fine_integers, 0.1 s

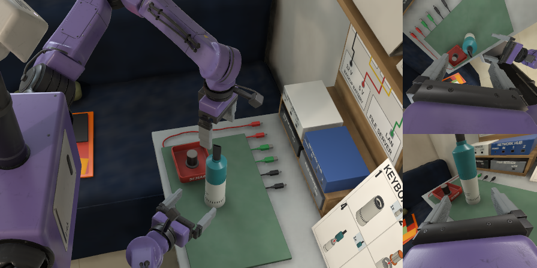R 390 156 104, 59 79 -19, 80 -60 0, 94. L 448 234 301, 0 0 -100, -58 -82 0, 94. Camera 356 -673 1314, 4 66 -75, 100 -5 1
39044,15597,10390,-18489,-9227,-15173,9382,44829,23440,30138,29900,-9508,59,9400

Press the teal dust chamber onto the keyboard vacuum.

done
